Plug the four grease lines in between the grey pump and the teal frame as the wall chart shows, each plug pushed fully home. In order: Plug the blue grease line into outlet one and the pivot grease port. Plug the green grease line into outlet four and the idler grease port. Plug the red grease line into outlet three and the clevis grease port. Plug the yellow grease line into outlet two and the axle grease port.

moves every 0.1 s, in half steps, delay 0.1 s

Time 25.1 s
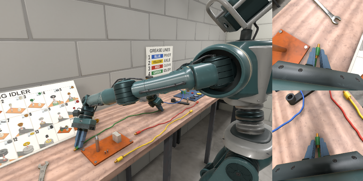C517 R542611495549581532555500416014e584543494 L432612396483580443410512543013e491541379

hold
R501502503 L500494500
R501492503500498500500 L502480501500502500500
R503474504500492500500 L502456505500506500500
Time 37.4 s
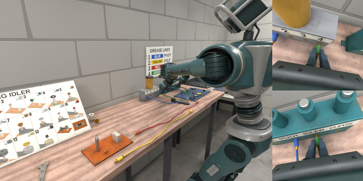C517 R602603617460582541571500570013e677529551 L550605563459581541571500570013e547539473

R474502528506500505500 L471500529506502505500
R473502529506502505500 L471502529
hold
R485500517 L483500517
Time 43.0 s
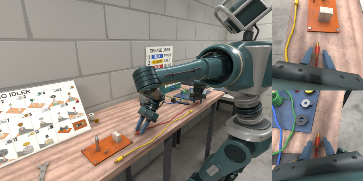C517 R617611526522584550592499461036e652533547 L502612424451581468446500584033e509530379

R501508503500500500500
R501508503500500500464 L498506499501500498467
hold
hold
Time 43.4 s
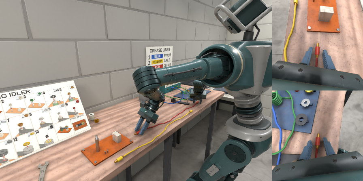C517 R617612526521584551592500461032e652533547 L502612424451581468446500584030e509531379

R501508503 L497506501
hold
hold
R501502503 L498498504
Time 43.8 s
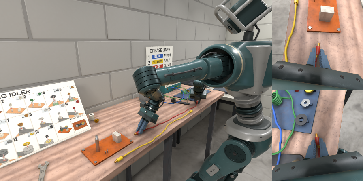C517 R617612526521584551592500461013e652533547 L502612424451581468446500584012e510531379

R501492507 L498486508500502500500
R501470512500496500500 L504460515500506500500e499482497
R501444516500490500500 L510430522500510500500
R500426520500484500500e526440510 L511410529499516502500
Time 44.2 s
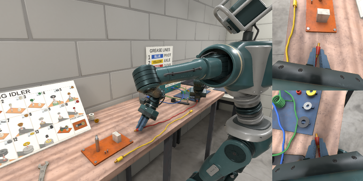C517 R617607527520584551593500463013e653531548 L502606426450581470449500586012e509529378

R499418522500480500500 L510402536500522500500
R499414526500478500500 L513400543500524500500
R501416531501478498500 L518404550500526500500
R501420540501478498500 L522414561500526500500
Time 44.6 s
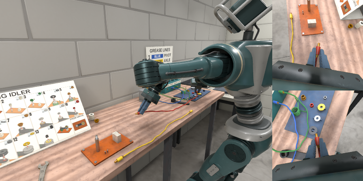C517 R617590533512584553597500478013e662518550 L505585434446581479463500593012e510525377

R500424548500478500500 L523426573500526500500
R500432557500478500500e574456493 L527440583500526500500
R502442567500478500500 L531454594500526500500e484466592
R499456577500478500500 L533468599500526500500e490468601
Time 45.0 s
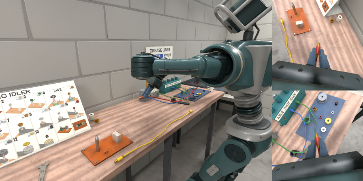C517 R618574544503584554600500494013e676507549 L511570451443581490482500598012e507520388

R499468583500478500500 L536482603500526500500e497468602
R501478589500478500500 L537492605502526501500e504468601
R501488589500476500500 L535498605502526501500e511476595
R501494589502476501500 L535500605500526500500e515486591
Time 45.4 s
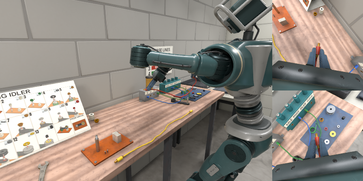C517 R618567562494584554599500510013e691506547 L518567473441581501502500600012e506512410

R500496590502478501500 L535500605501526498500e521492587
R501498593500478500500 L536500607503528499500
R502502589500476500500 L537500605502528501500
R500500590500476500500 L537500605500526500500
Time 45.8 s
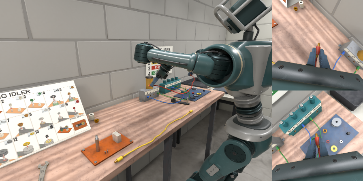C517 R618567582485584552596500527013e699509545 L526567496443581512521500598012e510510429

R502500591500476500500 L535500605500526500500
R500502590502478501500 L535500605503526499500
R500502590502478501500e487502505 L535500605503528499500
R499508588500476500500 L535500605500528500500
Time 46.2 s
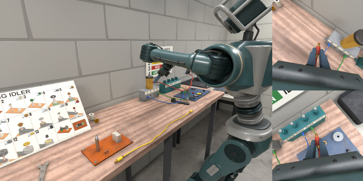C517 R618567601477584549590500543013e700511546 L534567518446581523539500592012e517511445

R499514588500476500500 L534502606502526501500e545502559
R500530580500478500500 L533512604503526499500
R499548568502478501500 L530528596502526501500
R498566547500478500500 L523552579500526500500
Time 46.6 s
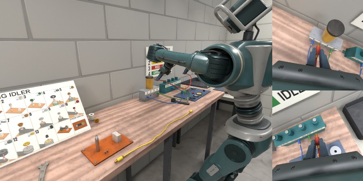C517 R619571620469584544582500557013e694514548 L542568541452581533557500582012e527512459

R496580527500478500500 L515576558500526500500
R496586514500480500500 L505592536502522501500
R497586505501486498500 L499602517502514501500
R497576501 L495600506501508498500
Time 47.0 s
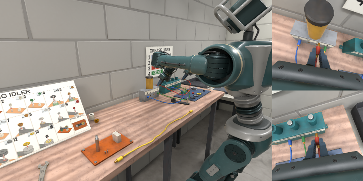C517 R618588626463584539572500569013e688523550 L545585552458581541570500572012e533522465

R498568499500498500500 L495590502
R498552499 L497568501
R498532499 L498544499
R500516500 L499522497
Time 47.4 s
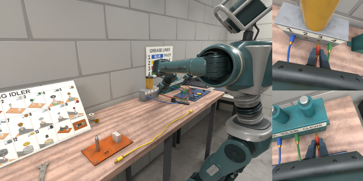C517 R617602626462584539571500570013e684531550 L545602553459581542571500570012e535532466

hold
L500502500
R500500500
hold
hold
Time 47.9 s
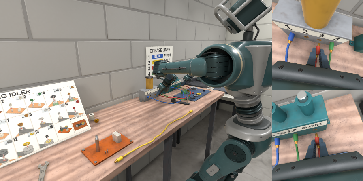C517 R617603626462584539571500570013e684532550 L545604553459581542571499570012e535534466

R494500504500498500500 L495500502499502502500
R489502508500496500500 L490500507
R485502513500496500500 L486500511500502500500
R483500517 L484500515
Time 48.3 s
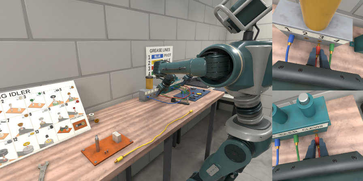C517 R616603627461584538570500571013e682533550 L543604554459581542572500569012e536534466

R480498519502500501500 L483500518502500501500
R480500519504500502500 L480500519503500504500
R475500526505500504500 L476500524505500504500
R471502529506500507500 L470500530506500505500
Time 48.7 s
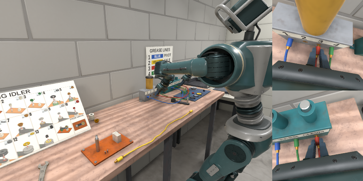C517 R614603630461584538569500572013e676535550 L541604556459581542572500569012e537535467

R471502529 L471500529
R471502529 L471500529
R483500518 L476500522
R490500511505500503500 L489498510504502502500
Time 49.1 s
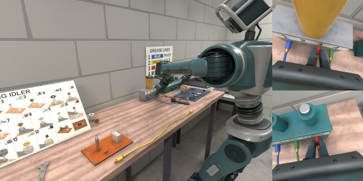C517 R613603630461584537569500572013e672537550 L540604557459581543572500569012e538536468

R496500505504500502500 L496498503502500501500e493488497
R501500498500500500500 L502498496500500500500
R501500498 L502498496
R501500498
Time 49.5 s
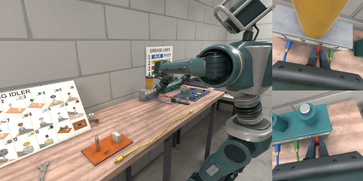C517 R613603630461584538569500572013e675535551 L540604557459581543572500569012e537535467

hold
hold
R501500498500500500517 L502498496500500500518
hold
hold
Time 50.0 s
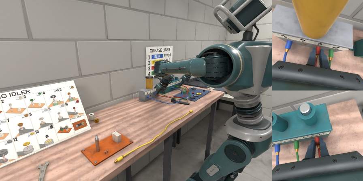C517 R613603630461584538569500572019e676535550 L540604557459581543572500569016e537534467

hold
hold
hold
R502494496 L500494496
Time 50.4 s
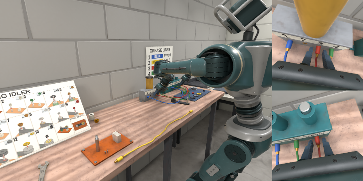C517 R613603630461584538569500572030e676535550 L540604557459581543572500569030e537534467

R503486488 L502486486
R505474471501502498500 L500474467500498500500
R503464451501506498500e547450502 L496462443500494500500
R498460433500512500508e552440498 L488458422500486500500
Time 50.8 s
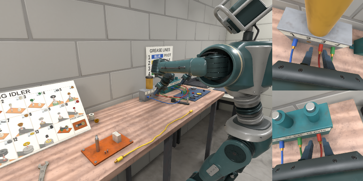C517 R614599626462584539570499571030e680532551 L540600552459581542572500570030e533532465

R491464419497516501500 L477460408500480500500
R486472412497520501500 L469468400498476499500
R481476407498522499500 L465474395498474499500
R480480409498522499500 L462478396498472499500
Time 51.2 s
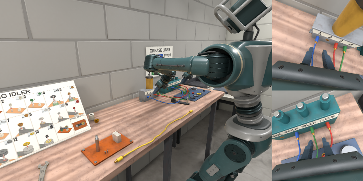C517 R612592608466584543579500562030e690521549 L535592531453581536560499580030e522525454

R477484408498524499500 L459482395500472500500e461480438
R477488408498524499500 L456484396500472500500
R476488409497522501500 L456486396498472499500
R476490409497522501500 L456488396498472499500
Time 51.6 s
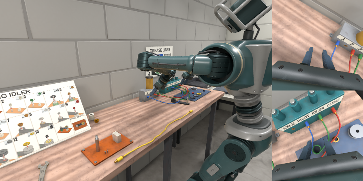C517 R607589588475584547588500548038e690516549 L527588509447581526543499590030e513521440

R474490409498524499500 L456488396498472499500
R472494408498524499500e446490506 L454492395497472501500e478490419
R472494410500522500500 L453494397499474502500e482490415
R473496410500522500500 L453492397500474500500
